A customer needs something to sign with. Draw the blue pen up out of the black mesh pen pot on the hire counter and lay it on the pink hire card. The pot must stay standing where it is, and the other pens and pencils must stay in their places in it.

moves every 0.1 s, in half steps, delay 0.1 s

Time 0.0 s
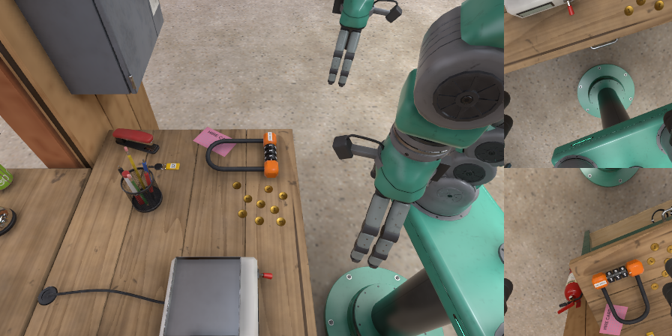C553 R551595407500600500466500406126t500425646i512574647m488574647e606519379 L543594309500600500534500594126t500575645i512426647m488426647e601522284

hold
R488504500496504499500t500506500i500494500m500494500
R469512498491508498500t500512500i500489500m500489500
R446522496483514495500i500489500m500489500
R425532494476518494500t500510499i500490499m500490499
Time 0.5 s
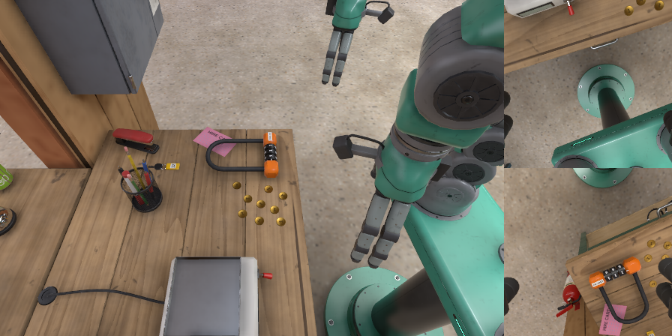C553 R544598407502600493461494408112t500435646i512564647m488564647e599520384 L543594309500600500534500594126t500575645i512426647m488426647e601522284

R413538495472522493500t500507500i500489500m500489500
R409540496470524494500t500506500i500489500m500489500
R413536495470524494500t500505500i500488500m500488500
R417536492470524494500t500506500i500489500m500489500
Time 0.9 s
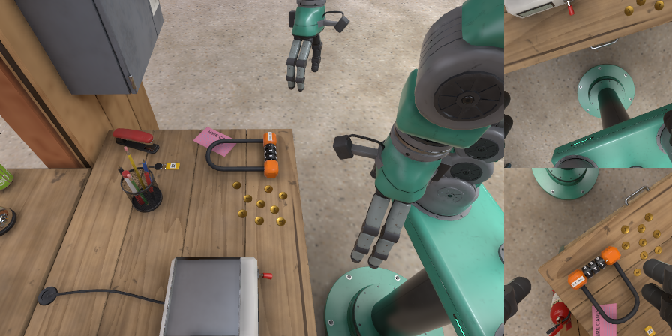C553 R526606405505596472445479419092t500443646i512552647m488552647e579528400 L543594309500600500534500594126t500575645i512426647m488426647e601522284

R419536494473524495500t500507500i500489500m500489500
R423536493473524495500t500508500i500488500m500488500
R423534491470522494500t500509500i500488500m500488500
R425532491470524494500t500509500i500488500m500488500
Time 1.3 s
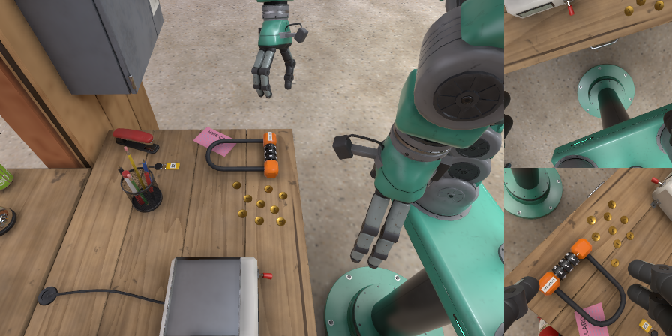C553 R509613403503587452431467435070t500451646i512538647m488538647e563539415 L543594309500600500534500594126t500575645i512426647m488426647e601522284

R429534492470524494500t500509500i500488500m500488500
R431532491471524496500t500509500i500488500m500488500
R435528491473524495500t500510500i500487500m500487500
R437530490472524493500t500512500i500493500m500493500
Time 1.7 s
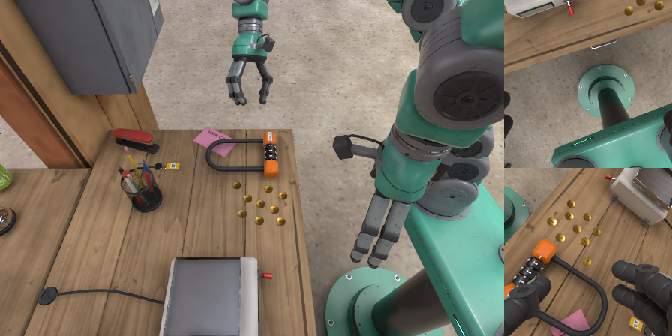C553 R494619401498575434420459456046t500462646i512525647m488525647e552552426 L543594309500600500534500594126t500575645i512426647m488426647e601522284

R438530488470524494500t500512500i500494500m500494500
R441528489471524496500t500513500i500496500m500496500
R443528489472524493500t500507500i500498500m500498500
R447524488472524493500t500510497i500491497m500491497
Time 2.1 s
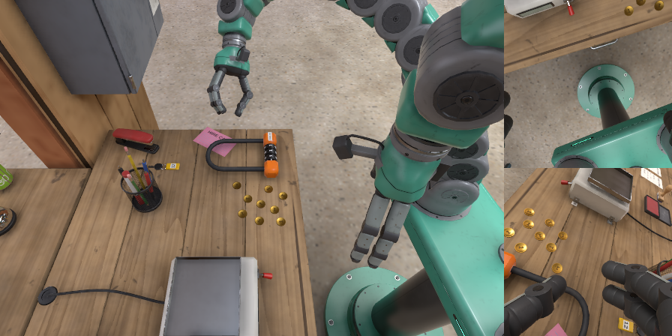C553 R480625398489560421412457480026t500476646i512519647m488519647e545565433 L543594309500600500534500594126t500575645i512426647m488426647e601522284

R448524486470524494500t500503500i500499500m500499500
R451526487470526494500t500505499i500496499m500496499
R453526487472526493500t500512496i500493497m500493497
R454524485472524493500t500501500i500501500m500501500
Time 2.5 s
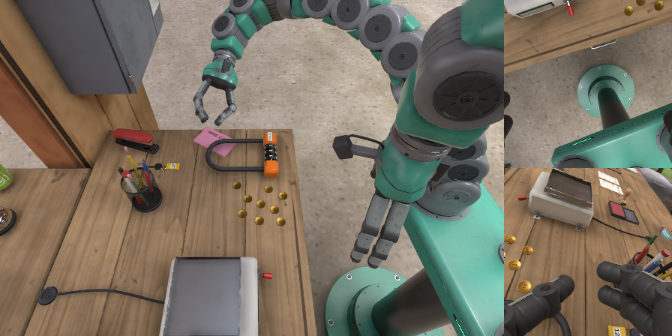C553 R469630395477543413408461505015t500482644i512514645m488514645e541577437 L543594309500600500534500594126t500575645i512426647m488426647e601522284

R458522482472524493500i500504501m500504501
R458524484472524493500e493540507
R460522485472524493500
R462522485472524493500t500499501
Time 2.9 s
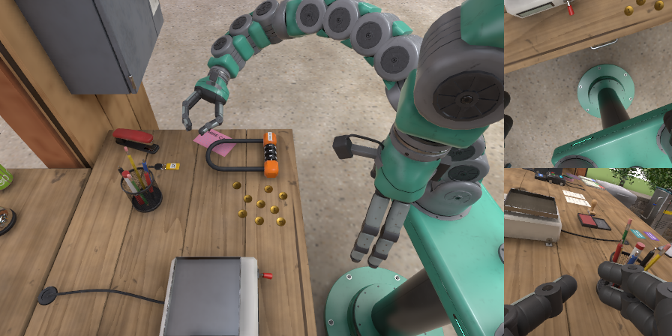C553 R460634391464526410409469528019t500481645i512517646m488517646e539587439 L543594309500600500534500594126t500575645i512426647m488426647e601522284

R464522481470524494500
R466520480470524494500
R467520480472526493500
R469518476472524493500
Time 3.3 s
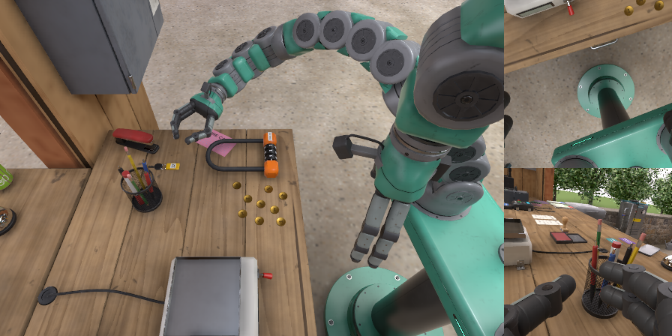C553 R452639387449508415415482549020t500481646i512518646m488518646e539597438 L543594309500600500534500594126t500575645i512426647m488426647e601522284

R471516475472524493500
R471518475474522493500
R477516478478518494500
R485512487485514495500
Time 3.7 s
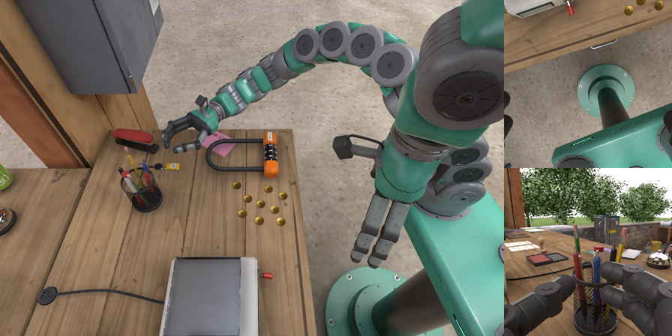C553 R445642382436496423423497564020t500481646i512518646m488518646e539605434 L543594309500600500534500594126t500575645i512426647m488426647e601522284

R493504493
R497500496498502498500
hold
hold
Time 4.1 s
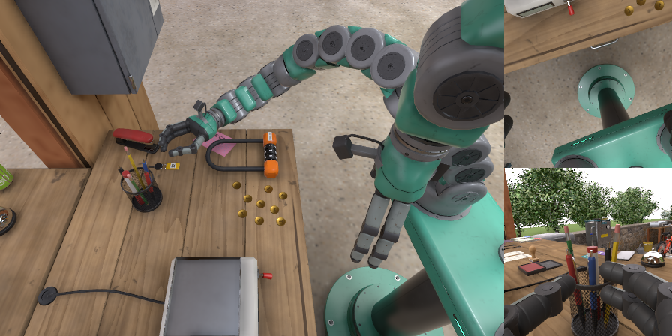C553 R444642382434494425425501566020t500481646i512518646m488518646e539606433 L543594309500600500534500594126t500575645i512426647m488426647e601522284

R487504486
R472508473
R462508463
R458508463500500502500
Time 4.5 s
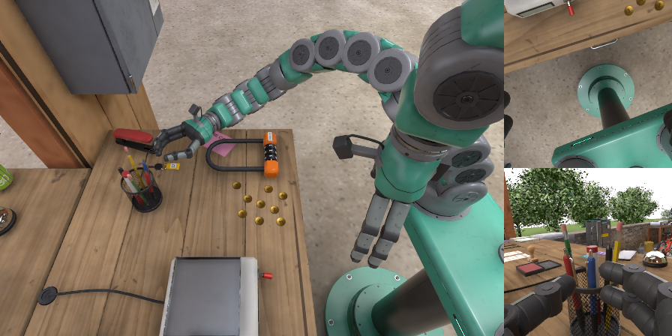C553 R439644377434494425425501566020t500481646i512518646m488518646e534608428 L543594309500600500534500594126t500575645i512426647m488426647e601522284

R465504466
R474504471500500500500
R484502481
R489500488
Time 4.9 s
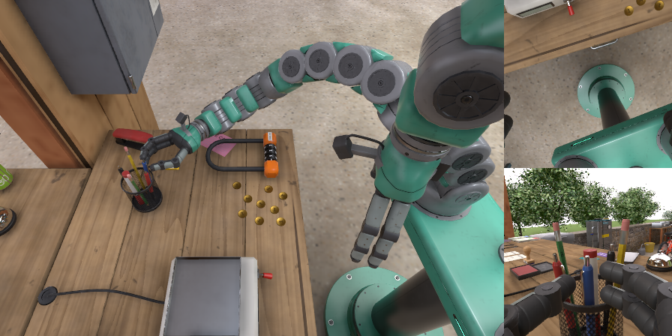C553 R433644371434494425425500566020t500481646i512518646m488518646e529610421 L543594309500600500534500594126t500575645i512426647m488426647e601522284

hold
hold
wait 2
Rt500505500i500496500m500496500
hold
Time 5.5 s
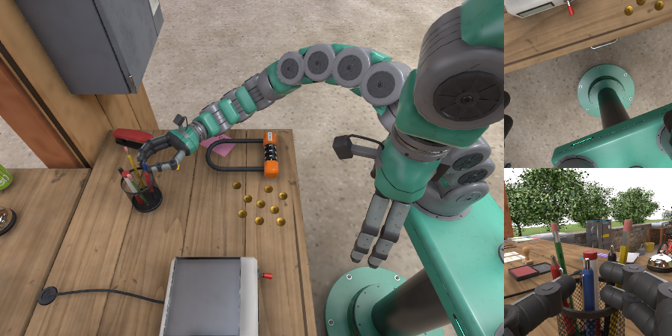C553 R433644370434494425425500566019t500481646i512518646m488518646e528610421 L543594309500600500534500594126t500575645i512426647m488426647e601522284

Rt500505500i500495500m500495500
Rt500505500i500495500m500495500
Rt500505500i500495500m500495500
Rt500501500i500498500m500495500
